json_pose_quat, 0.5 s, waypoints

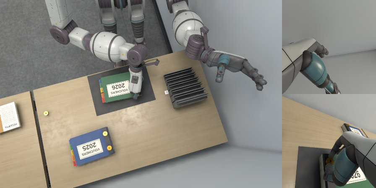R 455 30 46, 2 1 -100, 93 -38 2, 9, tips 24 36 134, 27 76 135, 9 55 80. L 574 372 524, 81 -17 56, -22 -97 2, 119, tips 21 14 152, 30 -130 154, 6 -130 154. Base. Camera 703 12 1189, -19 3 -98, 13 99 1
{"right": {"position": [0.455, 0.030, 0.046], "rotation": [0.002, 0.829, 0.559, 0.013], "gripper": 0.009, "thumb": [0.024, 0.036, 0.134], "index": [0.027, 0.076, 0.135], "middle": [0.009, 0.055, 0.080]}, "left": {"position": [0.574, 0.372, 0.524], "rotation": [0.105, 0.468, -0.043, 0.877], "gripper": 0.119, "thumb": [0.021, 0.014, 0.152], "index": [0.030, -0.130, 0.154], "middle": [0.006, -0.130, 0.154]}, "base": [0.000, 0.000, 0.000]}

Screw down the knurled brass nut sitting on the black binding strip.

{"right": {"position": [0.453, 0.029, 0.046], "rotation": [0.015, 0.910, 0.414, 0.007]}, "left": {"position": [0.574, 0.371, 0.524], "thumb": [0.021, 0.013, 0.152]}}
